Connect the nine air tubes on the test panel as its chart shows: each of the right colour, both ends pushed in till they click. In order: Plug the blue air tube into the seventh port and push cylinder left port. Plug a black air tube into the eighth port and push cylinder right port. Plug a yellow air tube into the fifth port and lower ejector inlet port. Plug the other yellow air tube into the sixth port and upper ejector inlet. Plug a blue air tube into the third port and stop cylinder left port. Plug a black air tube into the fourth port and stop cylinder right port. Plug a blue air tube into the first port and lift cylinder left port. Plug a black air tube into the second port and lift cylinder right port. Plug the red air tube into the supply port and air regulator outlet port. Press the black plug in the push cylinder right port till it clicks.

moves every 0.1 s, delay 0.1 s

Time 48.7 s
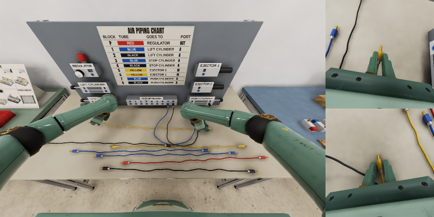C547 R569645339567574497496499400021e580573295 L397633345433575501501500600012e396573285 E500547

hold
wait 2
R499498500
R500487500
R500476499
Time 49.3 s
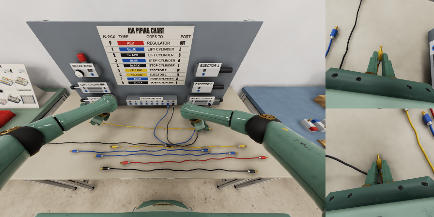C547 R569644339567574497496499400012e580572296 L397633345433574501501500600012e396573285 E500547

R501472499
R501474499
R501484500
R500494500
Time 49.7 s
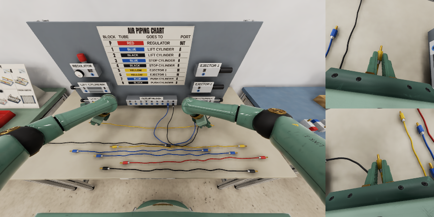C547 R569633339567574497496500400012e584566297 L397633345433575501501500600012e396573285 E500547

hold
R500499500
hold
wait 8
R499497484 L502497484
